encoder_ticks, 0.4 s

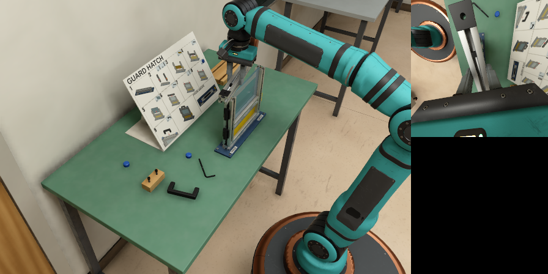R joints 8 -14 99 1 94 72, 507 -60 293, 1 1 -100, 98 18 1, 30. Camera 17 824 977, 41 -60 -68, -82 -57 0
2139,1894,3173,2055,3120,2864,30

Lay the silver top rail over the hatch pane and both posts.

2246,1860,3206,2050,3124,2852,0
